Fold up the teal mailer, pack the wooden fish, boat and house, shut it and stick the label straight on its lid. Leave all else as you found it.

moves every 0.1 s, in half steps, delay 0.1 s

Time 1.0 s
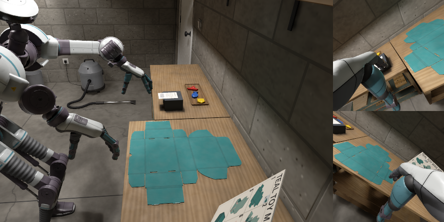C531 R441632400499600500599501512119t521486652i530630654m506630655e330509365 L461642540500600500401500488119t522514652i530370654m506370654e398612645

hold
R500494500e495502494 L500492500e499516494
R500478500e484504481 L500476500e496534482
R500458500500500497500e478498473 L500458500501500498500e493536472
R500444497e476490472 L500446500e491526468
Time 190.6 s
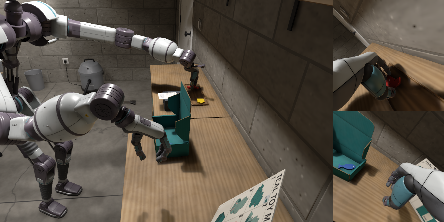C531 R490634405501600498600500510035t522530653i530586654m505585654e361622420 L548667621500600500468500405036t523478654i531413655m505429655e432592636

L498422499e504458518
L500448500i499506499
L500482500t499489498
Lt499487498i499507498m501506497
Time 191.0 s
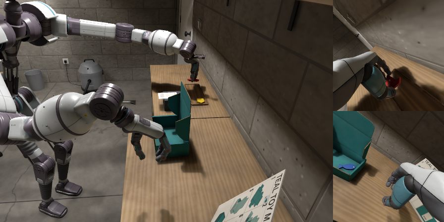C531 R490634405501600498600500510035t522530653i530586654m505585654e361622420 L548654621500600500469500405037t523478654i531413655m505429655e432585640

hold
L496496495500502500500
L479470471501510498500i499507499
L463440447502520497500
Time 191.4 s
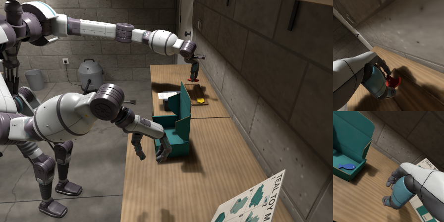C531 R490634405501600498600500510035t522530653i530586654m505585654e361622420 L547652619501600500466501406036t523478654i531413654m505429655e432584642

L452422434502524497500
L450426430502524497500t499486498i499508499e489470542
L448448423502526497500i499508498e490476533
L444470415502530497500e489488527
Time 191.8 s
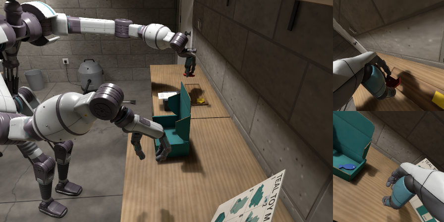C531 R490634405501600498600500510035t522530653i530586654m505585654e361622420 L537637604505600502450505414036t523478654i531413655m505429655e429579652

L439488409502532497500e490498520
L436498409502532497500e493504512
L434502405504534498500e497504508
L434502405504534498500e499502502
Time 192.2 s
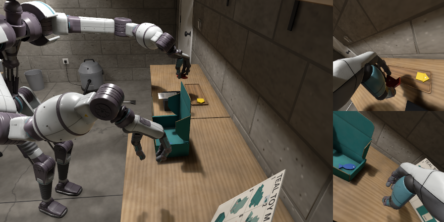C531 R490634405501600498600500510035t522530653i530586654m505585654e361622420 L524636585509599504431509428036t523478654i531413654m505429655e427579655

L435502403502534497500e501502498
L435500403502534497500e502502494
L434506405502534497500e504506488
L436502406502534497500e506502485
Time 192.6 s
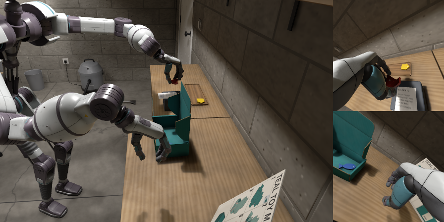C531 R490634405501600498600500510035t522530653i530586654m505585654e361622420 L510636565514599504416514447036t523478654i531413654m505429655e428579653

L436502406504532495500e509502479
L436502406504532495500e511504476
L437498404504534495500e511502473
L436502406502534497500e512504471
